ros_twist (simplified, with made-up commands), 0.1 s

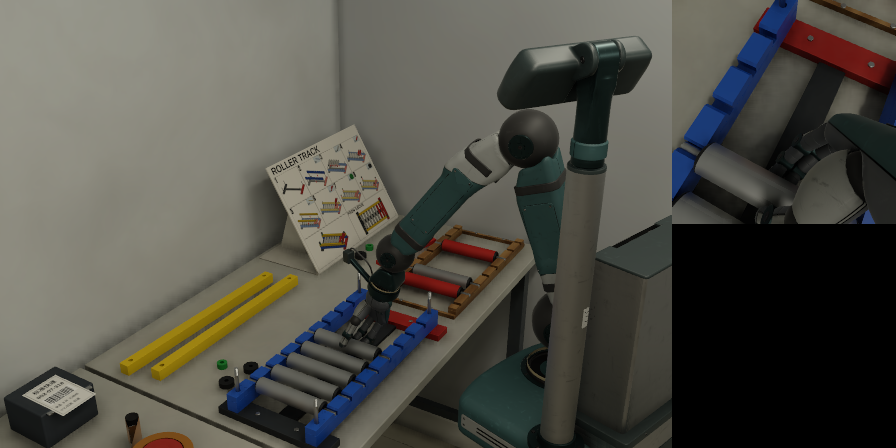R 439 189 51, 16 69 -71, 23 -73 -65, 25, tips 15 27 124, 24 67 125, 6 67 125. Base. Camera -640 1078 955, 71 -57 -41, -63 -77 -2

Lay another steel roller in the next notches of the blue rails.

twist: {linear: {x: 0.001, y: 0.002, z: -0.008}, angular: {x: 0.00, y: 0.00, z: 0.00}}
gripper: {position: 0.010}
thumb: {thumb_x: 0.000, thumb_y: 0.000, thumb_z: 0.000}
index: {index_x: 0.000, index_y: 0.000, index_z: 0.000}
middle: {middle_x: 0.000, middle_y: 0.000, middle_z: 0.000}
cmd_vel: {linear: {x: 0.000, y: 0.000}, angular: {z: 0.00}}
